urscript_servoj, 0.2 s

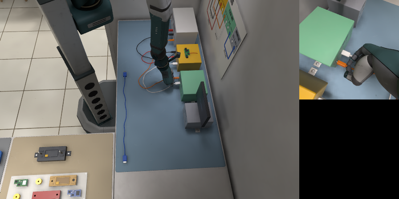R joints 60 67 112 -20 74, 318 -371 35, 57 18 -80, -45 -75 -49, 0, tips 15 37 107, 19 53 109, 7 45 63. Torso joints 847. Base. Camera -171 -873 1076, 26 39 -88, 85 -53 1
servoj([1.0425, 1.1761, 1.9618, -0.3526, 1.2957])
rq_move(255)
set_thumb([0.015, 0.037, 0.107])
set_index([0.019, 0.053, 0.109])
set_middle([0.007, 0.045, 0.063])
set_torso([0.847])
set_base([0.000, 0.000, 0.0000])

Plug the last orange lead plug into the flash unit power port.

servoj([1.0285, 1.1770, 1.9311, -0.3344, 1.2890])
rq_move(254)
set_thumb([0.020, 0.055, 0.096])
set_index([0.023, 0.036, 0.096])
set_base([0.000, 0.000, 0.0001])
